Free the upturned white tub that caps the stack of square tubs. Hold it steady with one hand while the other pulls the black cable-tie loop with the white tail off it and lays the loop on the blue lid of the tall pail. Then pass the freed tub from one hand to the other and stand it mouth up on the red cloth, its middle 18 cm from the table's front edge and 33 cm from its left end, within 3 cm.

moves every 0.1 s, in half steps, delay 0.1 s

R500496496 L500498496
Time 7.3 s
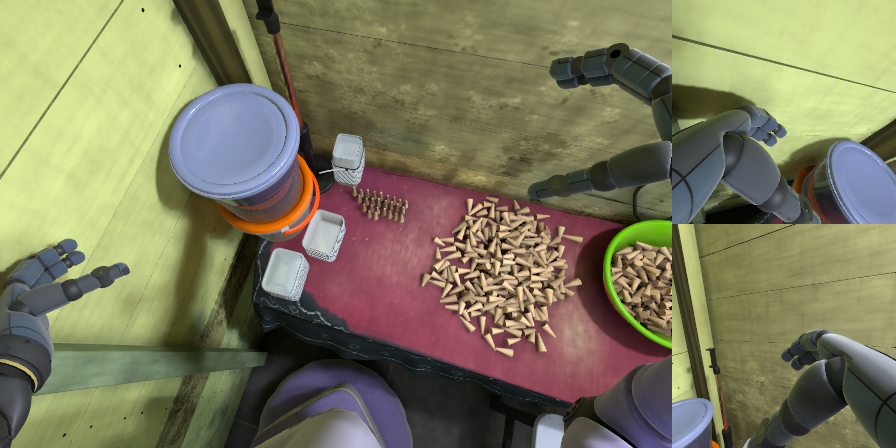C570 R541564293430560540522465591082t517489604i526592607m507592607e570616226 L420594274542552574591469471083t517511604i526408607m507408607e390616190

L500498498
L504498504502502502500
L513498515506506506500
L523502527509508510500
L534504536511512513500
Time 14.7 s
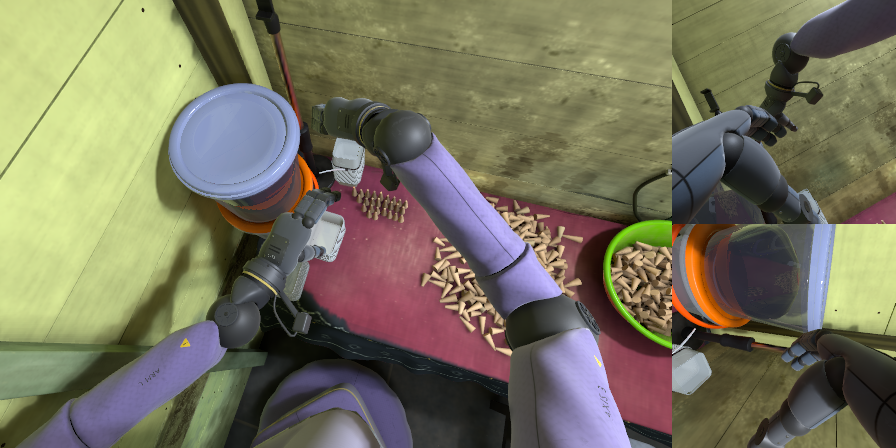C570 R495626346514567573402500519082t517489604i526592607m507592607e555610255 L485631299546570554480568429083t517511604i526408607m507408607e406602209

R498516498e511508509 L500516498e500520502
R500530498e515518511 L498530496e498534504
R500540498e513526509 L498540496e498542502
R500548498e510530507 L498550498e504550498
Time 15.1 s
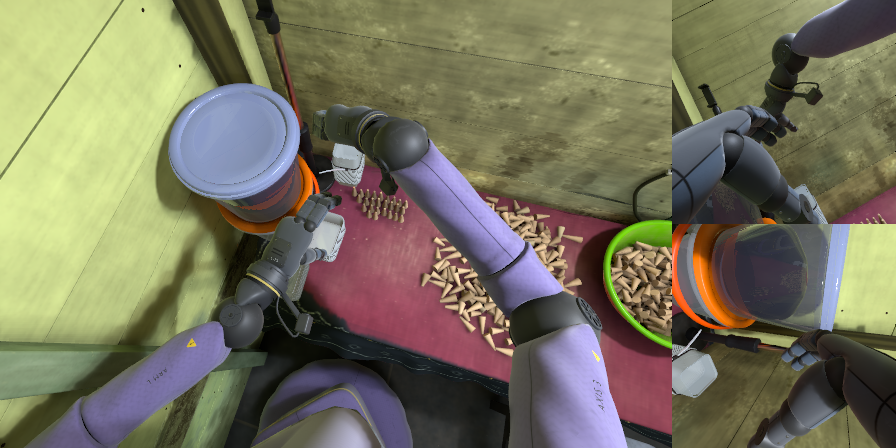C570 R495631346514567573402500520082t517489604i526592607m507592607e557612256 L485637299546570554480568429083t517511604i526408607m507408607e406607209

R498548496e508532508 L500550498e506550500
R500540496e506532508 L500542496e500546504
R500536496e506532508 L500538496e496542504
R500536498e504532508 L498536496e496542504
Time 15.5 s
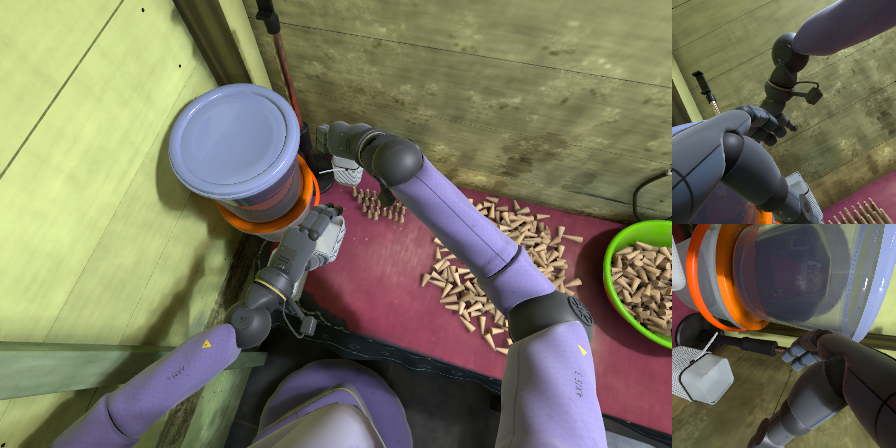C570 R495642346514567573402500520082t517489604i526592607m507592607e560619257 L485647299546570554480568429083t517511604i526408607m507408607e406617209

R498534498e505532510 L500534496e496540506
R498534496e505532510 L500534498e494540508
R500538496e506534508 L500538498e496542508
R500538498e506534508 L498540496e496544506
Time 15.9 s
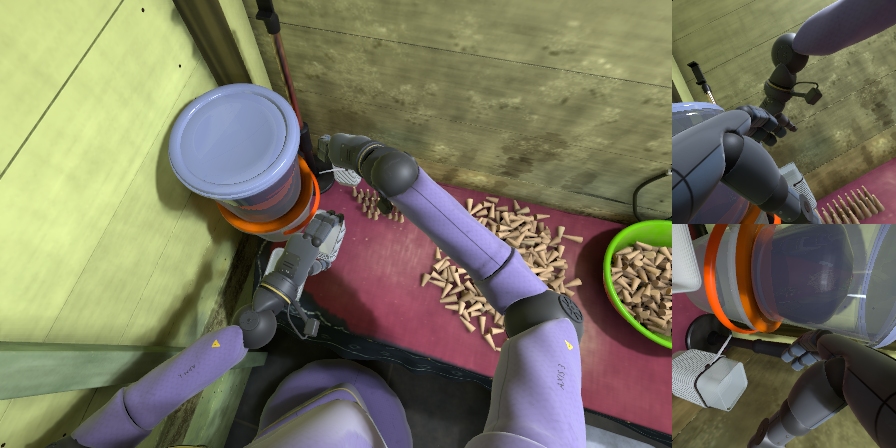C570 R495651346514567573402500519082t517489604i526592607m507592607e562626258 L485656299546570554480568429083t517511604i526408607m507408607e405626210

R500536498e505532510 L498536496e494542506
R500534496e507530510 L498534496e494542506
R500532496e507528510 L500532496e494540508
R500524496e509526512 L500526498e491536513
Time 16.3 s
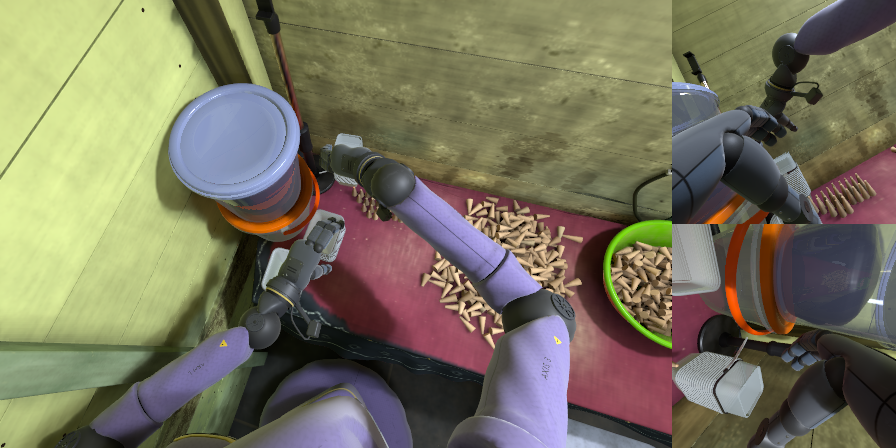C570 R495660346514567573402500520082t517489604i526592607m507592607e564633260 L485665299546570554480568429083t517511604i526408607m507408607e403636211

R500510498e509514512 L500512498e491522513
Re504500508
hold
hold
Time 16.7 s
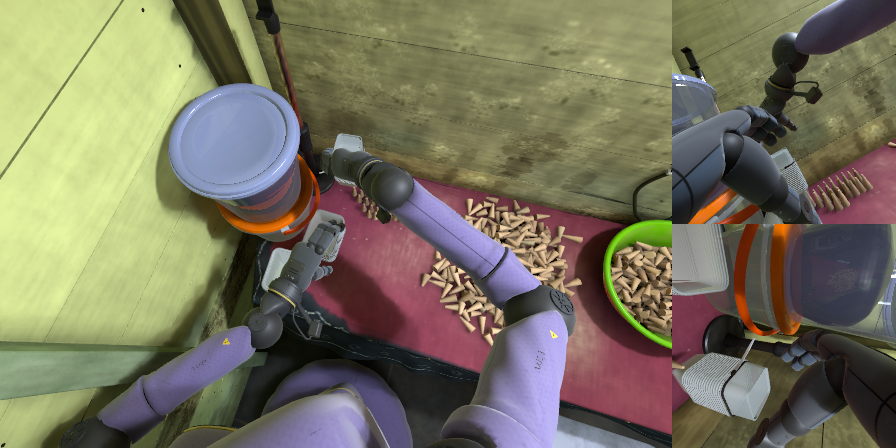C570 R495662346514567573402500520082t517489604i526592607m507592607e566636262 L485667299546570554480568429083t517511604i526408607m507408607e401641214

hold
hold
R496504502t500501500i500499500m500499500
R490512507500502500500t500505502i500496501m500498501
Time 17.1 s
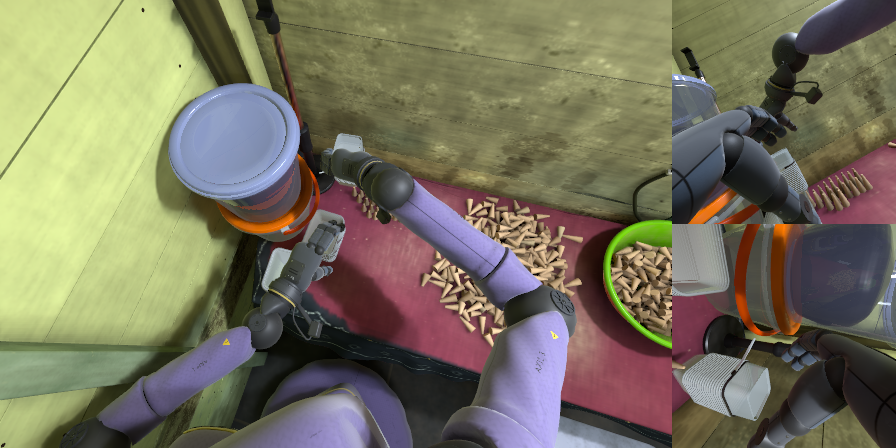C570 R495662346514567573402500520082t517489604i526592607m507592607e566636262 L485668299546570554480568429083t517511604i526408607m507408607e402641213

R485526517t500501500i500499500m500499500
R481536527502504500500t500507502i500494500m500496500
R482542531502504500500t500503501i500500499m500501500
R484540531500504498500t500500501i500499500m500499500
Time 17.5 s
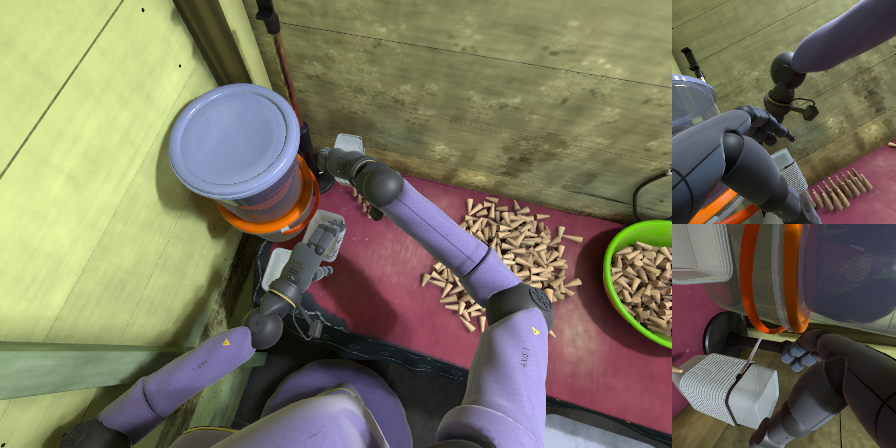C570 R492669351516567572402500522079t517493605i526588607m507588607e560639263 L485668299546570554480568429083t517511604i526408607m507408607e402641213

R491532526
R497522520i500499500m500499500
R501514512
R500506506
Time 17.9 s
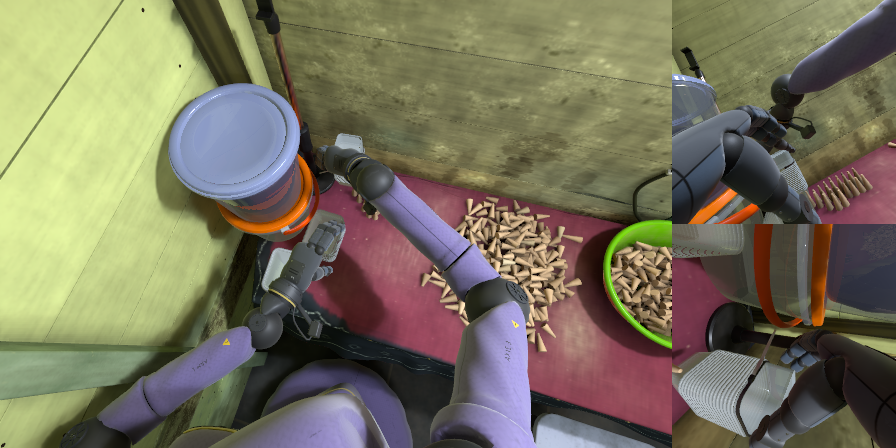C570 R491676358518567572403501523080t517493605i526588607m507588607e553642265 L485668299546570554480568429083t517511604i526408607m507408607e402641213

hold
hold
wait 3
R500494496
R500494494
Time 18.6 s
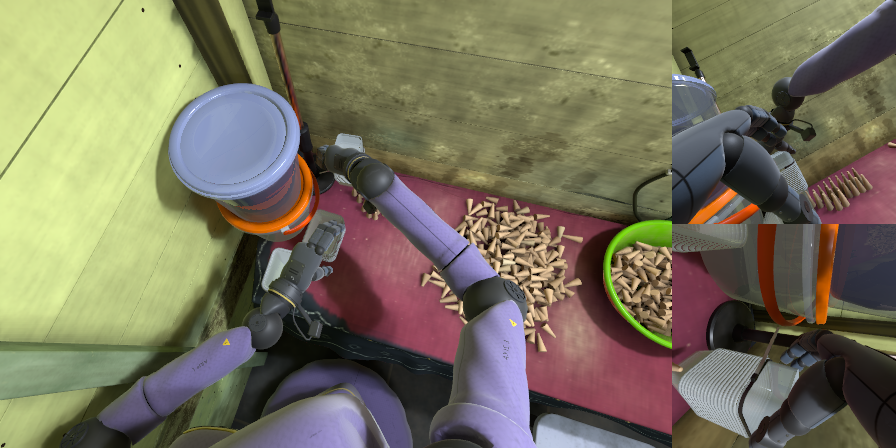C570 R491677358517567572403501523080t517492605i526588607m507588607e552642266 L485668299546570554480568429083t517511604i526408607m507408607e402641213

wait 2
R500496498
Rt500503501i500497500m500497500
Rt500506501i500496500m500496500
Rt500505500i500496500m500496500
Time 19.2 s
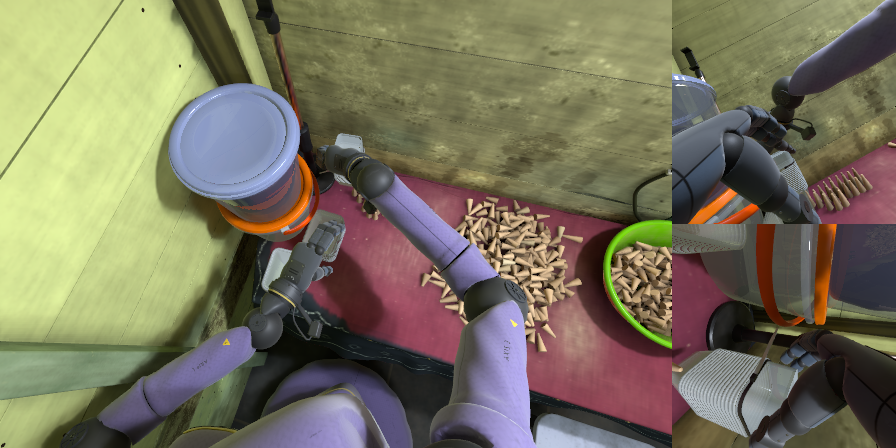C570 R491677358517567572403501523077t517494606i526587607m507587607e553642266 L485668299546570554480568429083t517511604i526408607m507408607e402641213

Ri500496500m500496500
Rt500502500i500496500m500496500
Rt500504500i500496500m500496500
Rt500505500i500495500m500495500
